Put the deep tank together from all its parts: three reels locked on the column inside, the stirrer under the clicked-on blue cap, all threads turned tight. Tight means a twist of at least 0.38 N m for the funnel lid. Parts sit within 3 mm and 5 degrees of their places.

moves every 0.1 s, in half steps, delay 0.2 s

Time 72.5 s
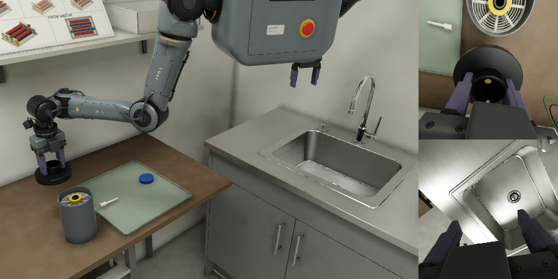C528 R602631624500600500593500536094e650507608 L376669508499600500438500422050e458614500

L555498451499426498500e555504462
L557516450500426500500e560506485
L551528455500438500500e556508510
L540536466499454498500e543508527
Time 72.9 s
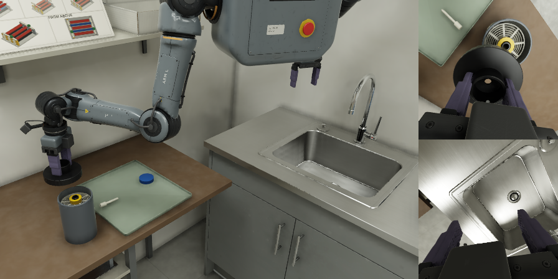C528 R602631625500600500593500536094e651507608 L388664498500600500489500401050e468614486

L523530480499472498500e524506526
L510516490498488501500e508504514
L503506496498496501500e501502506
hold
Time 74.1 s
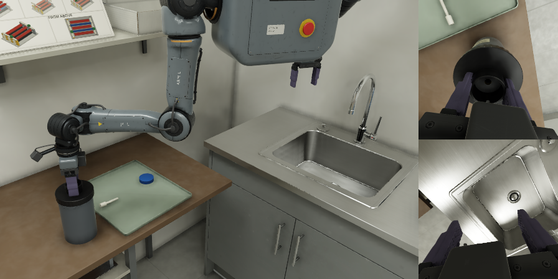C528 R602631625500600500593500536094e651507608 L398676490500600500527500404051e477617498

L504506500500538500500
L504508500500564500500
L504510500500590500500
L504510500500608500500
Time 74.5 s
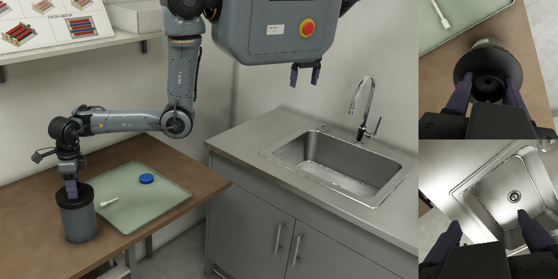C528 R602631624500600500593500536094e651507608 L397678490500600500513500401050e478617502

L504510500500614500500
L504510500500614500500
L504510500500616500500
L504510500500616500500
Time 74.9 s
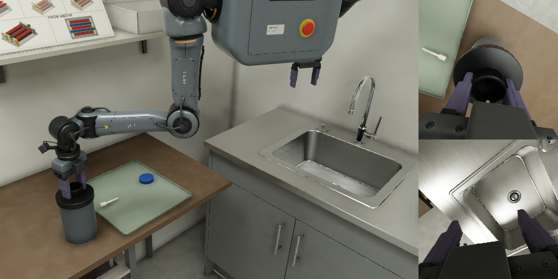C528 R602631625500600500593500536094e650507609 L397678490500600500441500419050e483617503

L505510502500616500500
L505510502500616500500
L505510502500616500500
L505510502500616500500
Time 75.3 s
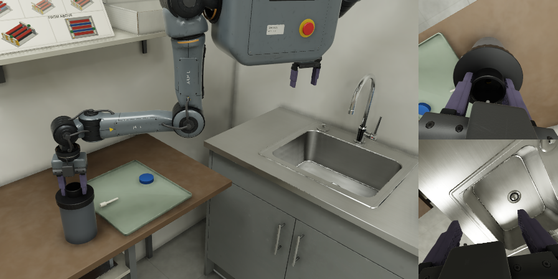C528 R602631624500600500593500536094e650507609 L397679490500600500400500493050e486617504

L505510502500614500500
L504510500500614500500
L506510499500616500500
L506510499500616500500
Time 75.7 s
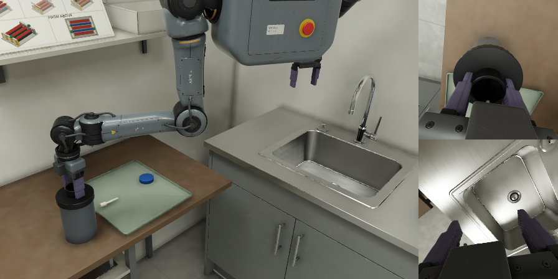C528 R602631624500600500593500536094e650507608 L397679490500600500431500572050e487617505

L506510499500616500500
L504510500500616500500
L504510500500616500500
L504510500500614500500e480502488
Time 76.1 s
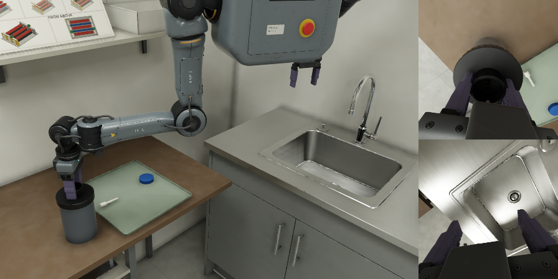C528 R602631624500600500593500536094e651507608 L398679490500600500511500599050e485617506

L504510500500614500500
L503510498500612500500
L503508498500598500500
L503508498500578500512
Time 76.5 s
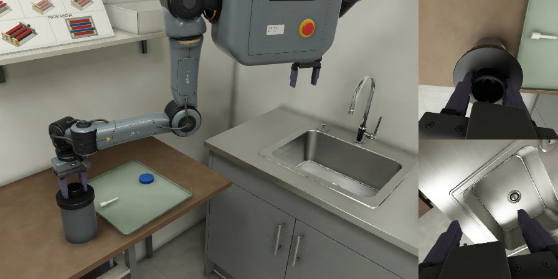C528 R602631624500600500593500536094e651507608 L398679490500600500583500556050e481617506

L502504499500546500500
L501500497
hold
L499498498500496500500
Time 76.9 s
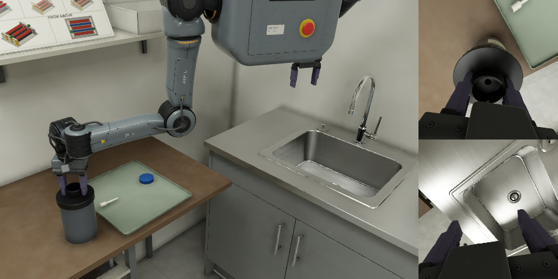C528 R602631624500600500593500536094e651507608 L398679490500600500600500502050e477617505

L499496498500470500500
L498494501500438500500
L500496500500414500500
L500500500500402500500
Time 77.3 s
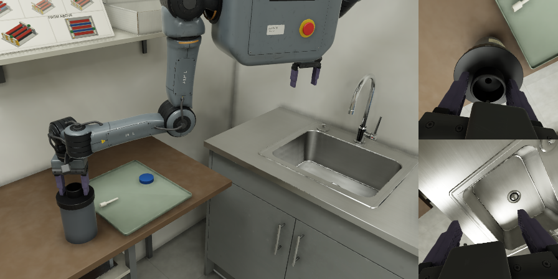C528 R602631624500600500593500536094e651507608 L398679490500600500599500511062e477617505

L502500499500398500500
L500500500500396500500
L498500501498396501500
L500500500498396501500
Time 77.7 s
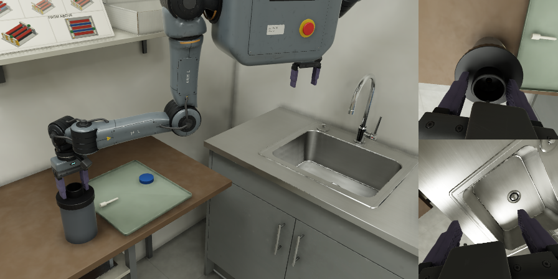C528 R602631624500600500593500536094e651507608 L398678490500600500568499574062e482617507

L502500499500396500500
L500500500500396500500
L498500501500396500500
L500500500500396500500
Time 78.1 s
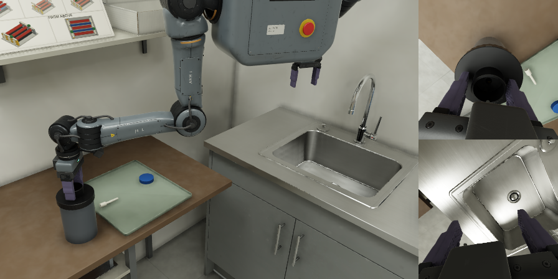C528 R602631625500600500593500536094e651507608 L398678490500600500494500600062e485617506

L502500499500396500500
L502500499500396500500
L500502500500398500500
L498500501500396500500
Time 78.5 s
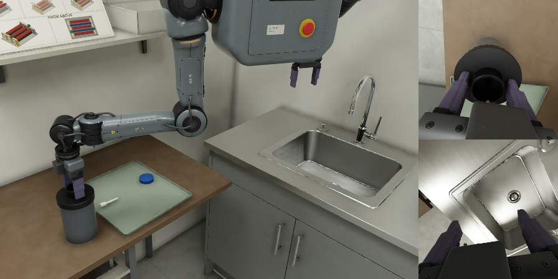C528 R602631625500600500593500536094e651507608 L398678490500600500424500565062e487617505

L500500500500396500500
L500500500500396500500
L500500500500396500500
L499500498500396500500
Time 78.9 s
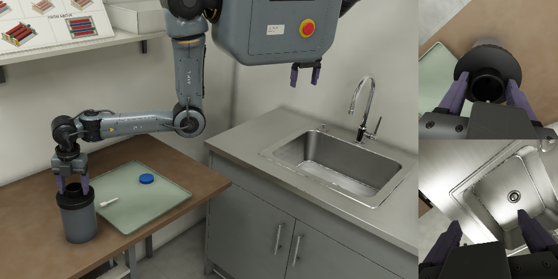C528 R602631625500600500593500536094e651507608 L398678490500600500400500491062e486617504

L500500500499396498500e492500493
L500500500499396498500
L501500497500396500500
L498500501500398500500
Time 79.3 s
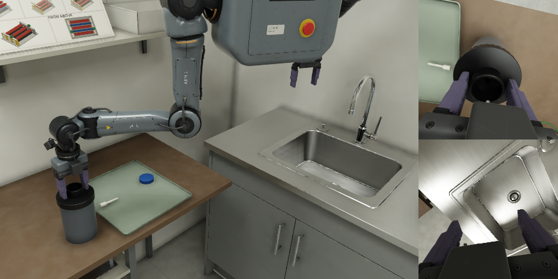C528 R602631624500600500593500536094e651507608 L398678490500600500438500422062e483617503

L499504503500410500500
L499506498500428500477
L500504500500458500500
hold
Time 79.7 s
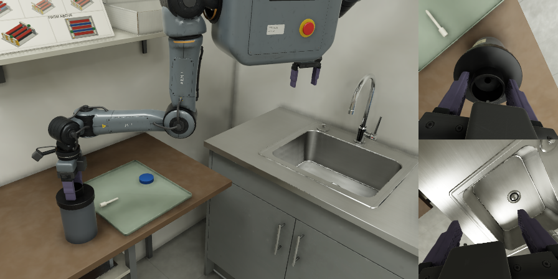C528 R602631625500600500593500536094e651507608 L397678490500600500509500400062e480617503

hold
hold
hold
L502500499500500500500
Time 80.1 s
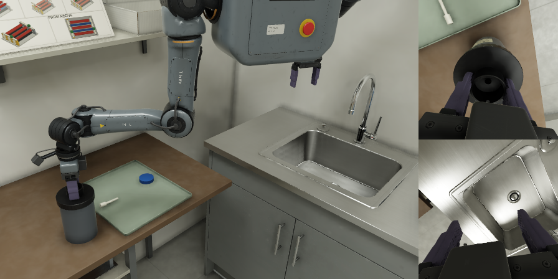C528 R602631625500600500593500536094e651507608 L397679490500600500527500404051e478617503

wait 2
L500500500
hold
L500500500500506500500
L502504499500532500500
L504508500500560500500
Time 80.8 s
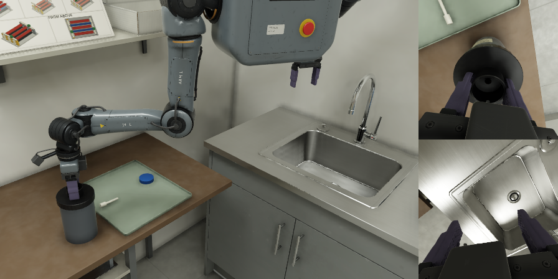C528 R602631625500600500593500536094e650507608 L398679490500600500527500404051e478617503

L505510502500584500500
L507512501500598500500
L507514501500604500500
L507516501500606500500
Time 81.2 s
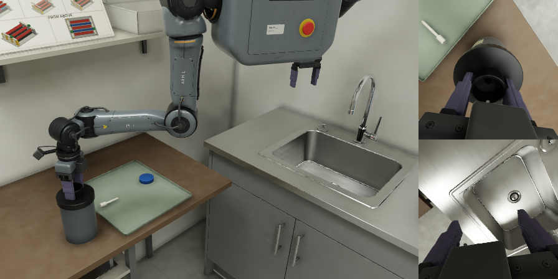C528 R602631624500600500593500536094e650506609 L398679490500600500477500403051e481617504

L510518501500606500500
L510520501500606500500
L510522501500604500500
L512524500500604500500
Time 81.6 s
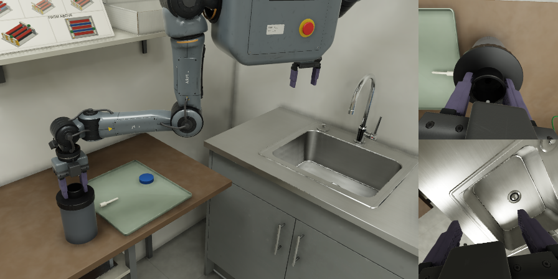C528 R602631624500600500593500536094e650507609 L398679490500600500414500448051e485617505

L512526500500606500500
L512526500499606498500
L513528502499604498500
L513530502500604500500
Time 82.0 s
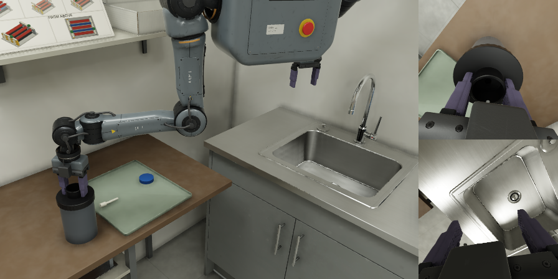C528 R602631624500600500593500536094e650507609 L398679490500600500403500525051e487617506

L513530502500606500500
L515532503501606497500
L515532503501606497500
L515532503501606497500
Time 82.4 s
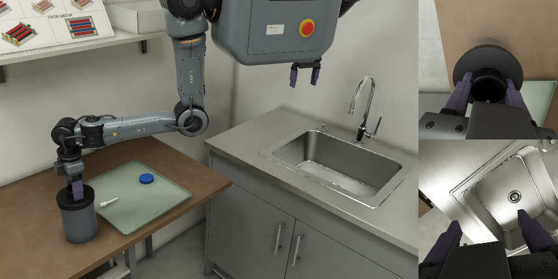C528 R602631624500600500593500536094e650507609 L398680490499600500450500586051e488617505

L516532505500604496500
L516534505498602497500e486502471
L516534505498596497500e486502467
L516532505498586497500e490500462
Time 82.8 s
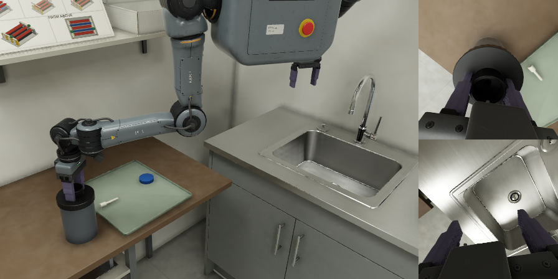C528 R601631624499600500593501536094e650507609 L398680490499600500526500597051e486617505

L516532505499574498500
L516532505499564498500
L517532506499556498500
L517532506499548498500
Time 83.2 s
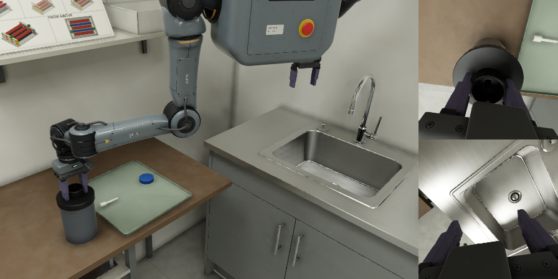C528 R601631624499600500593501536094e651507608 L398680490499600501576500565051e481617504

L516532505497540499500
L515532503497532499500
L515532503499520498500
hold
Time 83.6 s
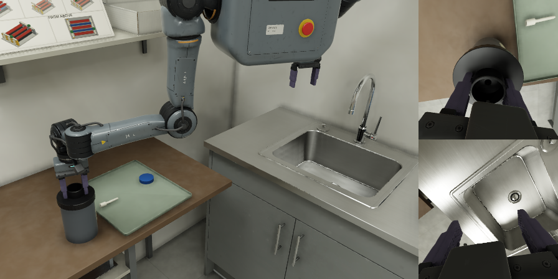C528 R601631624499600500593501536094e651507608 L398680490500600501592500538051e479617503

hold
L518534504499518498500
L519538505499530498500
L519538505499532498500
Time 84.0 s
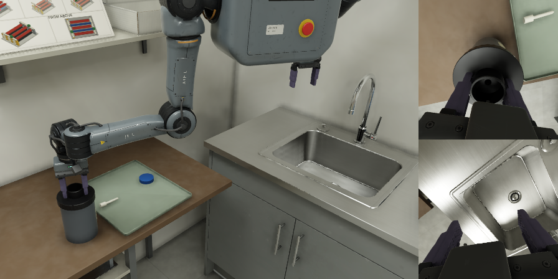C528 R601631624499600500593501536094e651507608 L398680490500600501594500533051e478617502

L521538504499532498500
L520538503499524498500
L520538503
L510504501500500500500
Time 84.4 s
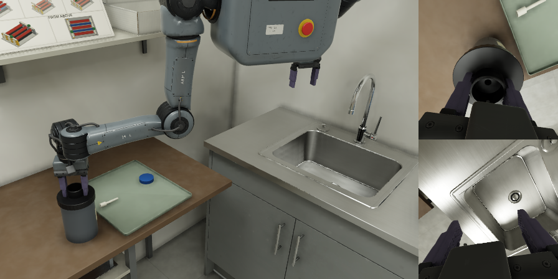C528 R601631624499600500593501536094e650507608 L398680491500600500599500515051e477617501

hold
hold
hold
hold
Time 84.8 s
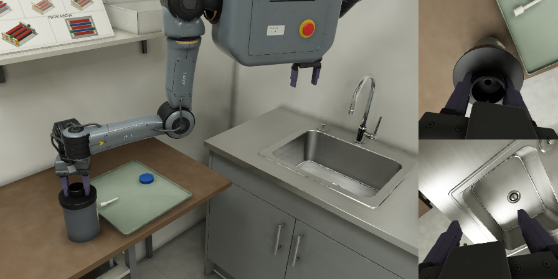C528 R602631625500600500593500536094e651507608 L399680491500600500599500514051e476617503

hold
L500500500
hold
R500502500
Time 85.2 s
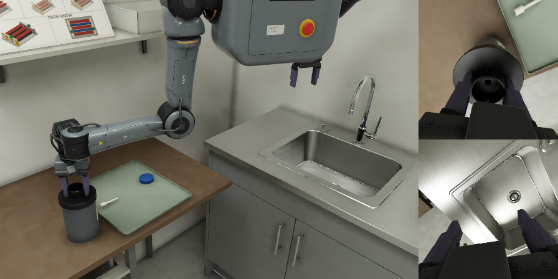C528 R602631625500600500593500536094e651507608 L399680491500600500599500514051e476617502

hold
hold
L500500500500500500521
hold
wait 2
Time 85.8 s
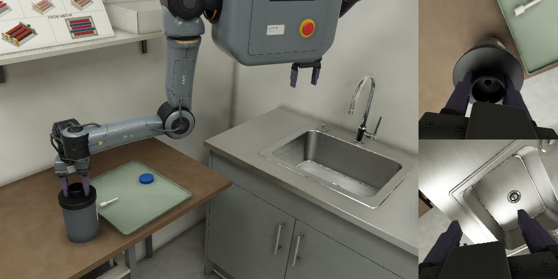C528 R602631625500600500593500536094e651507608 L399680491500600500599500514051e476617502

hold
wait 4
L497502499 B500498500
L494500497 B500496500
L491500496 B499494500
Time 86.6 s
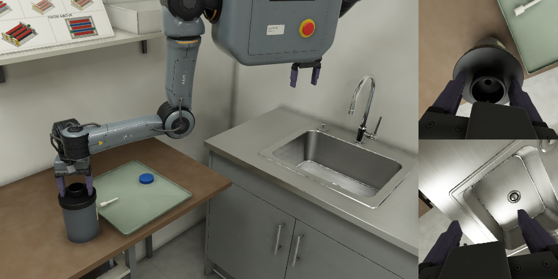C528 R602631625500600500593500536094e650507608 L399680491500600500599500514072e476617502

L486500496 B499493500
L482500492 B499491500
L478500494 B500489500
L478502494 B499488500
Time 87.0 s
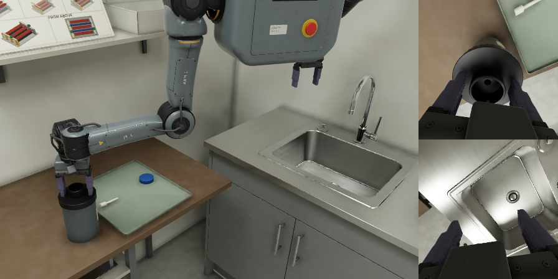C528 R604631625500600500593500536094e653507609 L399680491500600500599500514072e477617501

L475500493 B499487500
L473500492 B499486500
L470500492 B499485500
L472500491 B499485500
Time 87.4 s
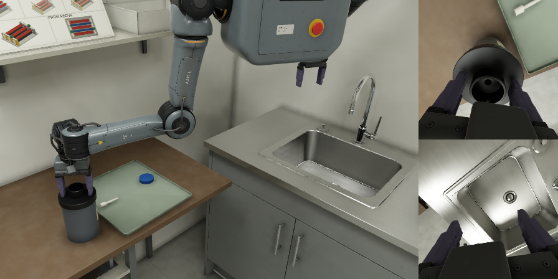C528 R609631627500600500593500536094e658507611 L399680491500600500599500514072e477616500

L472500491 B499484500
L470500492 B499484500
L470500492 B499485500
L472500491 B499485500
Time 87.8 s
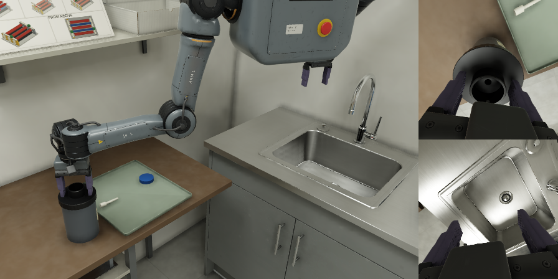C528 R616631629500600500593500536094e664507613 L399680491500600500599500514072e478615498

L473500492 B499486500
L477502492 B499487500
L477500492 B499488500
L480500493 B499489500
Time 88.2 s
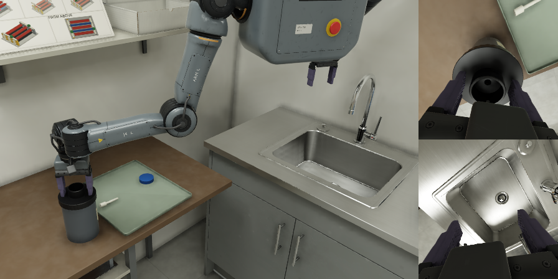C528 R622631631500600500593500536094e671507615 L399680491500600500599500514072e478613497

L484500495 B499491500
L486500496 B499493500
L489500497 B499495500
L492500498 B500496500
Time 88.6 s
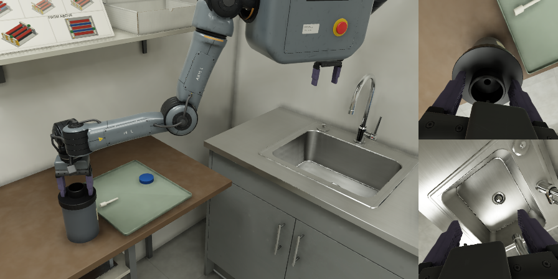C528 R627631632500600500593500536094e675507616 L399680491500600500599500514072e479611496

hold
hold
hold
hold
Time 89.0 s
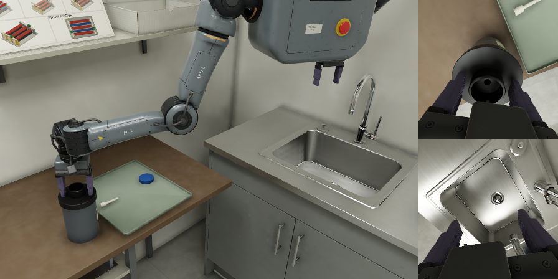C528 R629631633500600500593500536094e677507617 L399680491500600500599500514072e479611495

hold
L500472500
L499446503500498500463
L500442525500482500500
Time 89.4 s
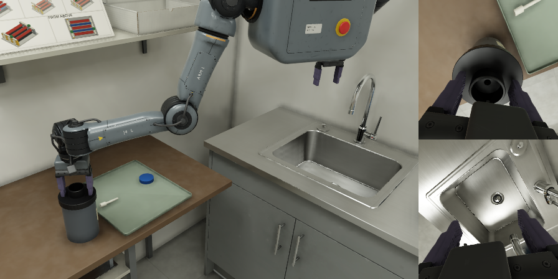C528 R628631632500600500593500536094e677507616 L399680491500600500599500514072e479611495

L508450546502464499500
L510464559502446499500
L509476561500434500500
L510490554500430500500
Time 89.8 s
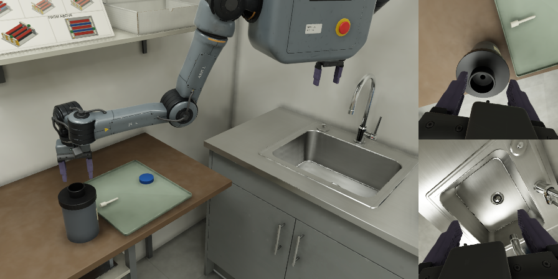C528 R629631633500600500593500536094e677507617 L400668498500600501594500533060e478612511

L507500549503430501500
L504508544501430502500
L504514539501430502500
L504522536501430502500
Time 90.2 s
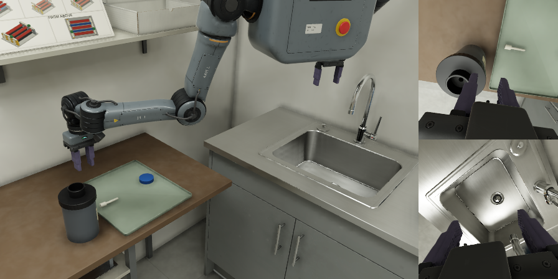C528 R629631633500600500593500536094e677507617 L401666509498600501564500577035e485614519

L503526533501428502500
L503532530501428502500
L502536529501430502500
L503542526501430502500
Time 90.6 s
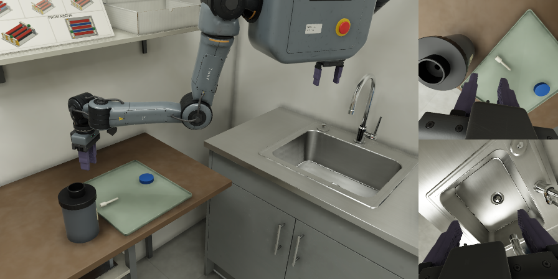C528 R628631633500600500593500536094e677507617 L402671517497600500515500599035e491616515

L502548524499430503500
L503556521499430503500
L503566517501432502500
L504580511501438502500
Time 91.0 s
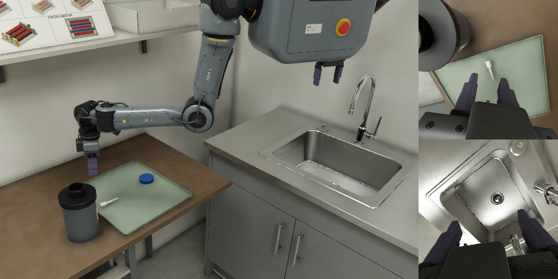C528 R629631633500600500593500536094e677507617 L403681523496600498462500592035e493616510

L506590506499450503500
L506586499498472501500
L503574494
L501558490
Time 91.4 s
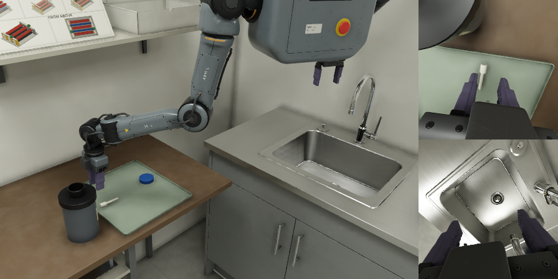C528 R629631633500600500593500536094e677507617 L404699525497600496427500568035e491616511

L504544491
L503528494
L501514497
L499504498
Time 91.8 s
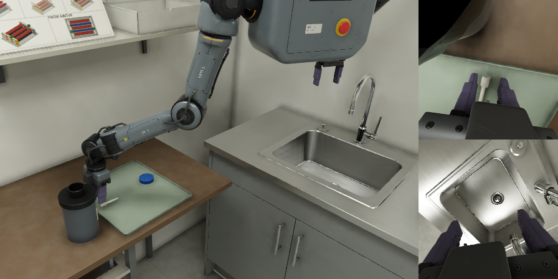C528 R628631633500600500593500536094e677507616 L405711523497600496426500567035e486615511

hold
hold
L502514499500498500500
L503528498500496500500
L501528497
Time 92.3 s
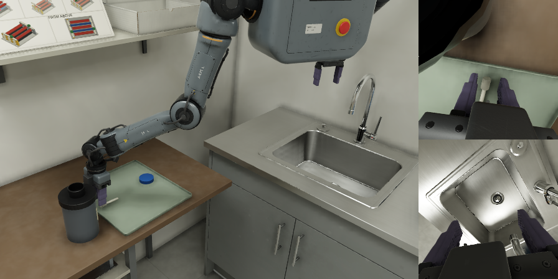C528 R628631633500600500593500536094e677507617 L405712523497600496426500567035e485614512

L499522498
L500512500
hold
L500500500
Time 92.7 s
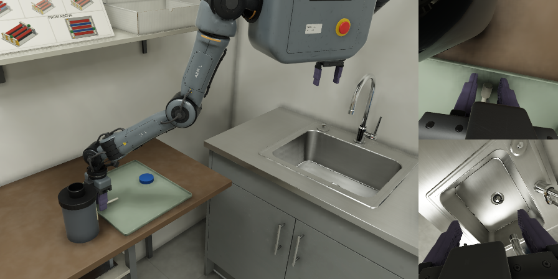C528 R628631633500600500593500536094e677507617 L405718522497600496425500566035e481613513

L500500500500500500475
hold
hold
hold
hold
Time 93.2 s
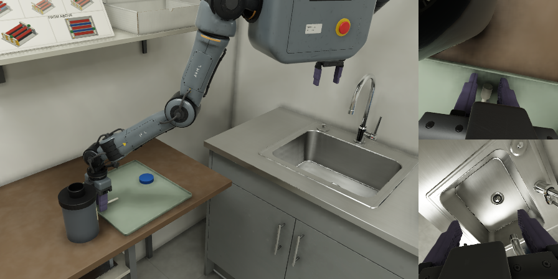C528 R628631633500600500593500536094e677507617 L405719522497600496425500566031e481613513

hold
hold
L500500500500500500495
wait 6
L510478494496504505500
L523452487490508510500
L533432472480516521500
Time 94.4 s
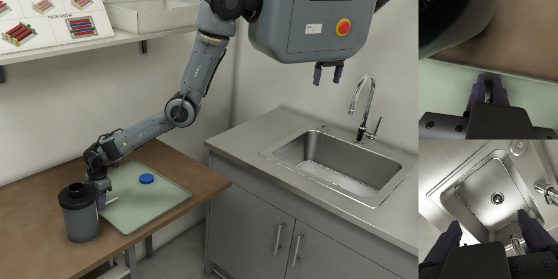C528 R628631633500600500593500536094e677507617 L405719522497600496425500566014e481613513

L534416463469524531500e592500386
L529402458465528540500
L519392457463532548500
L510390457464534550500
